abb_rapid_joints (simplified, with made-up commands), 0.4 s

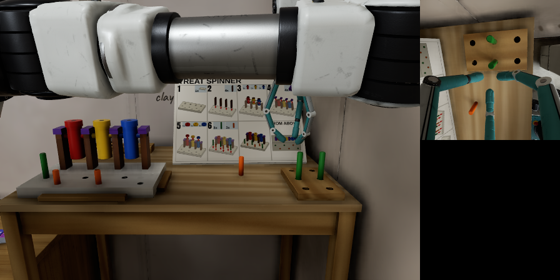R joints 105 103 -82 104 -94 99 29, 378 -578 128, 16 -9 -98, -85 49 -19, 27, tips 0 -20 199, 17 10 199, -18 10 199. Torso joints 280. Camera -298 -439 287, 97 9 -24, 9 -100 -1
MoveAbsJ [105.4,103.4,-81.6,104.1,-93.6,98.6,29.2], v10, fine, tool0;
g_MoveTo 27.3;
Set_thumb [0.0,-19.7,198.9];
Set_index [17.3,10.3,199.1];
Set_middle [-17.8,9.9,199.1];
Set_torso [280.4];

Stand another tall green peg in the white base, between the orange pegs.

MoveAbsJ [107.8,104.3,-85.1,101.5,-95.6,96.5,25.7], v80, fine, tool0;
g_MoveTo 27.2;
Set_index [17.1,10.2,199.1];
Set_middle [-17.1,9.8,199.0];
